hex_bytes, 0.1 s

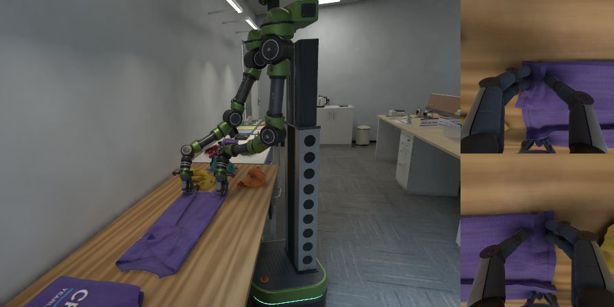R -292 611 1401, 0 100 0, 20 0 98, 24, tips 0 -20 145, 12 21 146, -12 22 146. L -82 610 1348, 0 100 0, -34 0 -94, 21, tips 0 19 146, 12 -19 147, -12 -19 147. Base. Camera 1411, -2 27 96, 100 6 0

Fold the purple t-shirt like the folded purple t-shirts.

8007EE80D800800800DFB8008118008007F480C8007EB80C7FF814800800800800E918007EB80180080E7FF80080F800800800800
